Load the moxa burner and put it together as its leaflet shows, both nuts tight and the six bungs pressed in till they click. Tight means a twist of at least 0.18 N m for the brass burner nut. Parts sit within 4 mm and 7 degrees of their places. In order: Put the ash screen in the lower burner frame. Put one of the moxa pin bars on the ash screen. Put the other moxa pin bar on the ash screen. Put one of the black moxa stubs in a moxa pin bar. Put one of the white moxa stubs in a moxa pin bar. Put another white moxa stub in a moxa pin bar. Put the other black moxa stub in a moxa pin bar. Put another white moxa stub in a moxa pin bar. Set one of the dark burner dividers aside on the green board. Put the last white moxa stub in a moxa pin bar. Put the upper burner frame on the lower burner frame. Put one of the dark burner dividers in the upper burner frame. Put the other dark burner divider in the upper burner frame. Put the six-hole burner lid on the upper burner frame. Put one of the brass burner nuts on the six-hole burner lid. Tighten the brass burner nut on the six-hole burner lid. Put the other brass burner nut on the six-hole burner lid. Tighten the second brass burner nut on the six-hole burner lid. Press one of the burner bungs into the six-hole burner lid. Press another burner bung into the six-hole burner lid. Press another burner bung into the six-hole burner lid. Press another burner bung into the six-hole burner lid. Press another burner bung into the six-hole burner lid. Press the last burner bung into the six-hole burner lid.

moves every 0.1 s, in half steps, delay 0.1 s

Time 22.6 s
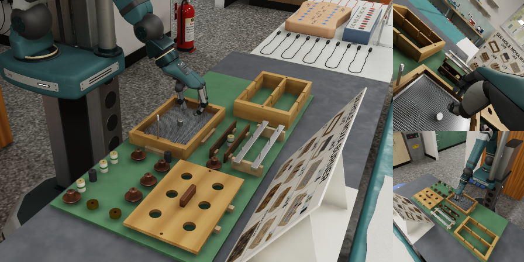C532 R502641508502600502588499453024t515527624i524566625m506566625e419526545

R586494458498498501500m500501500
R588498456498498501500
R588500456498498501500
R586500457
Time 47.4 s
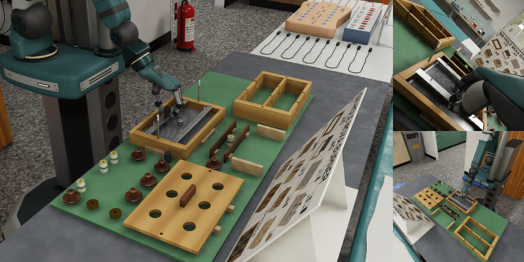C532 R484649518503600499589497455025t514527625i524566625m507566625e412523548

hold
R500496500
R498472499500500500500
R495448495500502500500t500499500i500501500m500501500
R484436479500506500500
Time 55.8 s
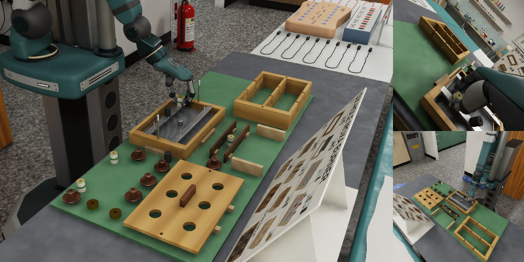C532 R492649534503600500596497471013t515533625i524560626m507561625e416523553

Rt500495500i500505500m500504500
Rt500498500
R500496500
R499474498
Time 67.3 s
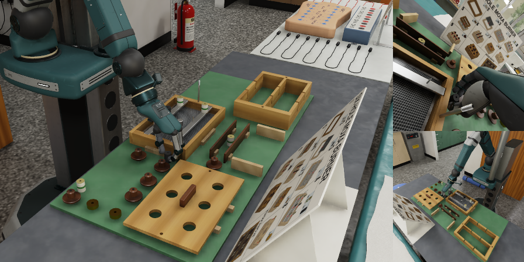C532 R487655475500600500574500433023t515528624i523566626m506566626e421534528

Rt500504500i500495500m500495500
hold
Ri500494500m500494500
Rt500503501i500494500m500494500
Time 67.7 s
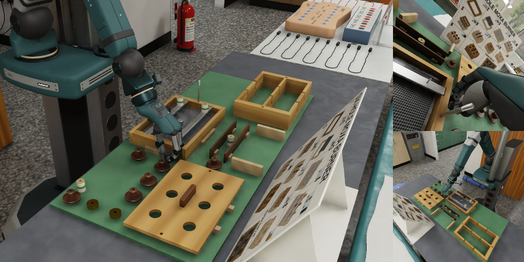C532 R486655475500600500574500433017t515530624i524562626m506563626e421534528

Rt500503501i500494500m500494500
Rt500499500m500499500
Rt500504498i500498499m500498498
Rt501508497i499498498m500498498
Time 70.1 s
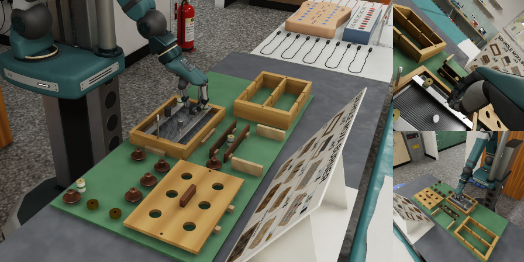C532 R502639509500600500590500455010t515533624i524557626m507558625e417525546

R501500498503508495500
hold
hold
R500508500500500500500
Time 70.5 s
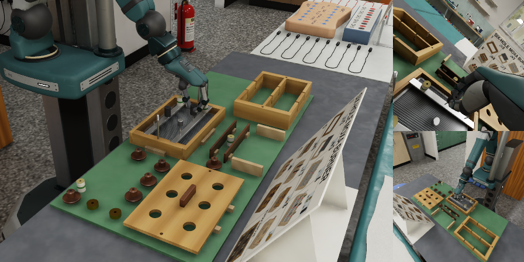C532 R502639508503600503587499451010t515533624i524557626m507558625e417525545

R500516500
R500520500
R498520501
R498512501
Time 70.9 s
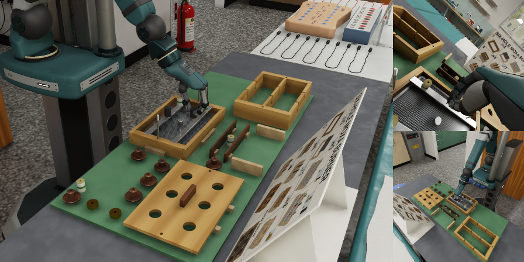C532 R502642508503600503587499451010t515533624i524557626m507558625e419526545

hold
hold
R500508500
R500516500
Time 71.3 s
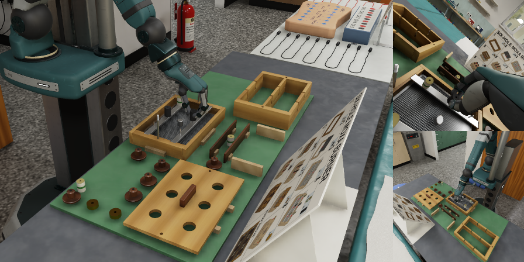C532 R502644508503600503587499451010t515533624i524557626m507558625e420527544

R500516500
R500508500t501505499m500498500
Rt500502500i500499500m500499500
Rt500499500i500501500m500501500
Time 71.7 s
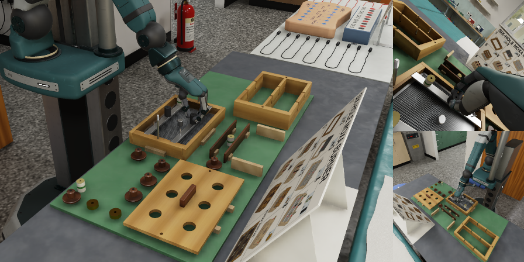C532 R502646508503600503587499451010t515533624i524557626m507558625e422528543

Rt500497500i500504500m500503500
R498502501t500495500i500505500m500506500
Rt500493500i500510500m500509500
R500500500t500497500i500507500m500506500
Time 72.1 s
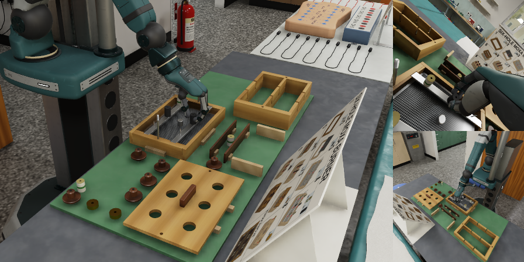C532 R502647508503600503587499451016t515530624i524561626m507561626e422528543

Ri500504500
R499496498t500501500
R495474495500502500500
R489450489t500499500m500501500
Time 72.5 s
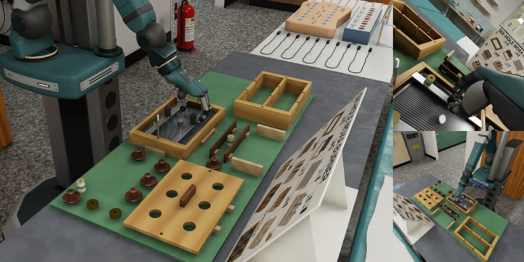C532 R502646508503600503587499451026t515526624i524567626m507567626e422528543

R470438473498506501500t500499500
R450438453497510503500
R436452436497514503500
R429470426495516503500
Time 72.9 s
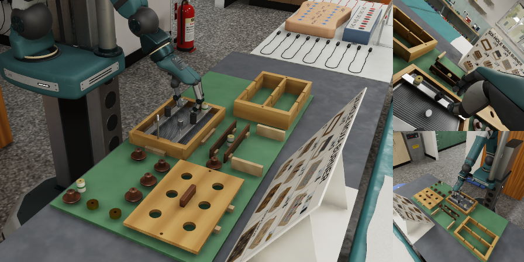C532 R496635502503600501585498447027t515526624i524567626m507568626e412523546

R423486421495516503500
R421494420495516505500
R420498418495516505500
R420500418495518505500
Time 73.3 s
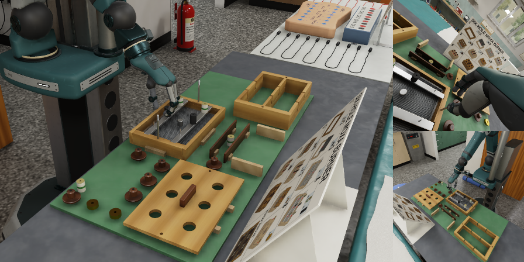C532 R480630487500600498578498438027t515526624i524567626m507568626e404521545

R418502418495518505500
R418502418495518505500
R418502416495518505500
R418506416496518507500
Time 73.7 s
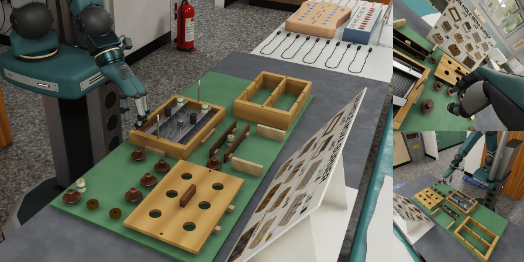C532 R464630470497600495569499428027t515526624i524567626m507568626e400521542

R418514418498516507500
R421526422497516505500
R428544430497514505500
R439560442497510505500
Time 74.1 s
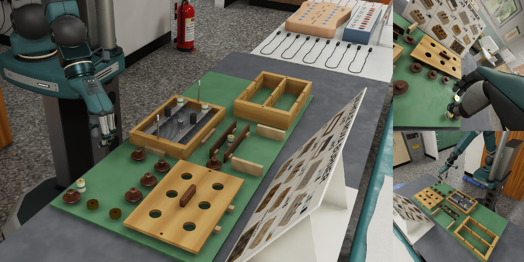C532 R448633454493600495560500420027t515526624i524567626m507568626e399522535

R461562461497506503500
R478554481
R490532492
hold
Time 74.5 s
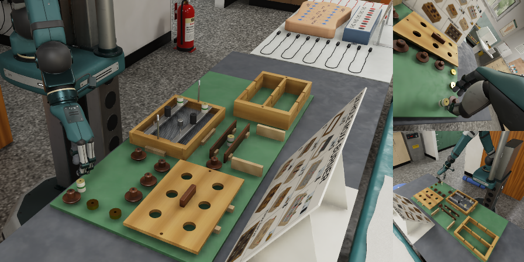C532 R440645445490599494556500417027t515526624i524567626m507568626e401527524

hold
hold
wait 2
R501522502
R501542502
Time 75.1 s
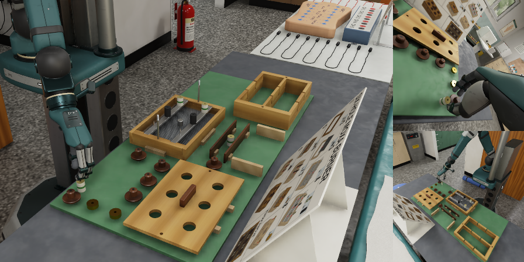C532 R439647445490599493556500417027t515526624i524567626m507568626e401528523

R500542500
R500530500
R500514500
R500504500
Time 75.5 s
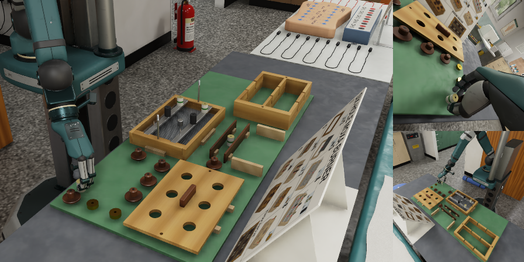C532 R439655445490599493556500417027t515526624i524567626m507568626e403531519

hold
Rt500505500i500493499m500494499
hold
Rt500505500i500493500m500494500
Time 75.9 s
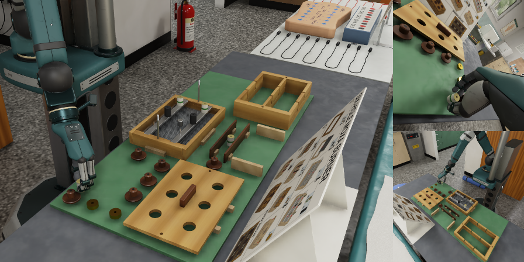C532 R439655445490599493556500417022t515528624i524564626m507565625e403532518

Rt500504500i500495500m500495500
Rt500504500i500495500m500495500
Rt500504500i499494500m500495500
Rt500501500i499499500m500499500
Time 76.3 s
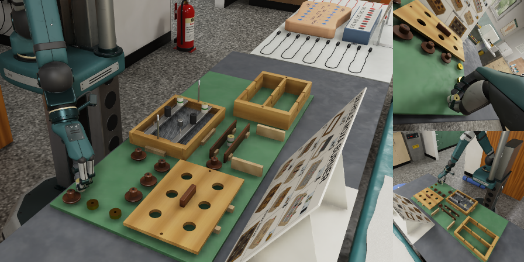C532 R439655445490599493556500417012t515532625i524558626m507559625e403532518

Rt500505498i499498499m499498499
R500496500t500508497i499498498m499498498
R501476502
R504450507i499496499m500496499
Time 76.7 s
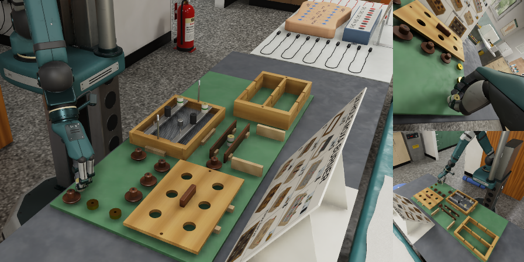C532 R439654445490599493556500417010t515533624i524557625m506559625e403531518

R515428525500496500500t501506499i499495499m500495499
R526420543500492500500
R539430562502488499500
R549450576502484499500
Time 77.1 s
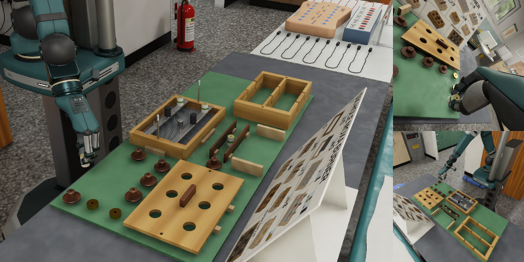C532 R443639452491599493559500419010t515532624i524557626m506558626e400525529

R556470585502482499500
R559484590502480499500
R562492593502478499500
R562498593501478498500
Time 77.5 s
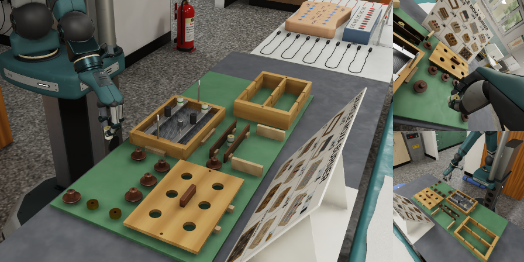C532 R454633470492599492570500429010t515532624i524556626m506558626e398520542

R562502595503478497500t500508498i500497499m500497498
R564506595504476499500
R562512595504476499500
R559518590501478498500
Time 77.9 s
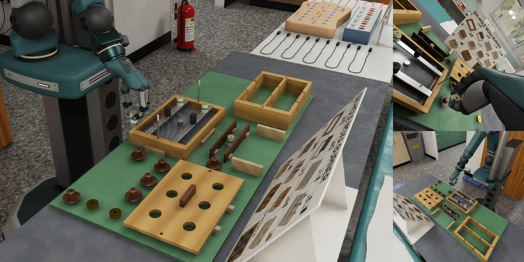C532 R467634489494600493581500442010t515533624i524556626m506558625e398519548

R546526571501482498500
R534530549502488499500
R519522526502494499500
R507508513
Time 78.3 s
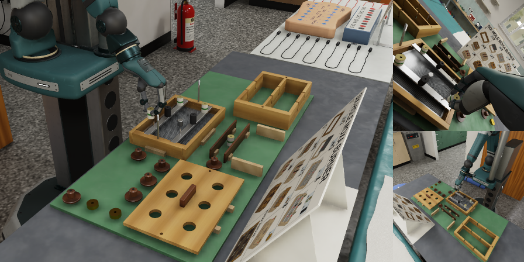C532 R475639501496600493587500451010t515533624i524556626m506558625e402520549

hold
hold
R507502502503498503500
R509502502503496505500
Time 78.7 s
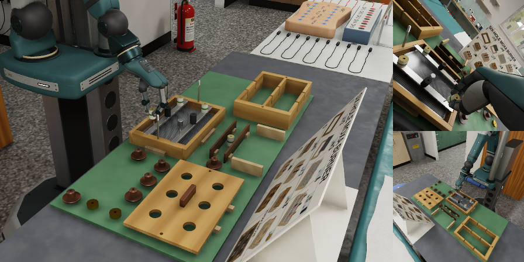C532 R475639502496600493588500452010t515533624i524556626m506558625e403520549

R506502500
R502500501501498502500
hold
hold
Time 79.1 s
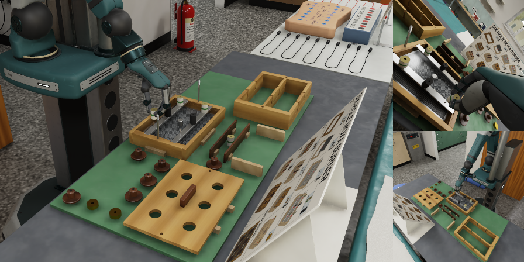C532 R476640502493600494588503453010t515533624i524556626m506558625e404520548

R499504498500502500500
R497506497
R497510497
R498514499
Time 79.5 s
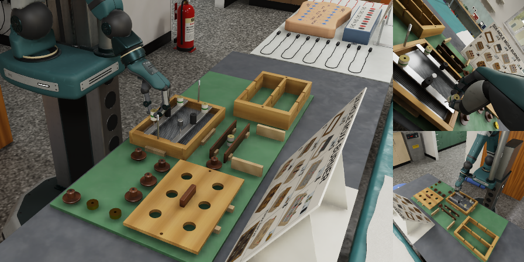C532 R476640502493600494588503453010t515533624i524556626m506558625e405520548

R500516500
R500514500
R500510500
hold
